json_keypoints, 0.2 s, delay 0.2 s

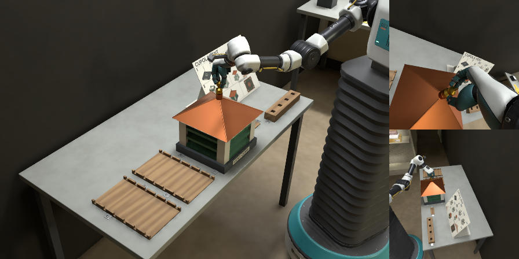R 613 -315 329, 0 1 -100, -10 -99 -1, 23, tips 15 28 124, 24 66 125, 6 66 125, -10 42 58, -22 41 52. Base. Camera 1499 984 1222, -41 -70 -58, -86 50 1
{"arm": {"points": [613.1, -315.5, 449.2, 615.4, -293.4, 329.3, 611.0, -336.4, 329.0], "thumb": [15.1, 27.7, 124.3], "index": [24.2, 66.1, 125.3], "middle": [6.4, 65.8, 125.3], "ring": [-9.8, 42.4, 57.7], "little": [-22.0, 40.9, 52.1]}, "base": [0.0, 0.0, 0.000]}

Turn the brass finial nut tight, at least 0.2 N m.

{"arm": {"points": [611.7, -316.1, 449.8, 599.4, -297.4, 329.9, 624.5, -333.5, 329.7], "thumb": [15.2, 27.1, 124.2], "index": [24.3, 66.5, 125.0], "middle": [6.4, 66.7, 125.3], "ring": [-9.8, 40.4, 64.5], "little": [-21.4, 40.1, 57.5]}, "base": [0.2, -0.1, 0.000]}
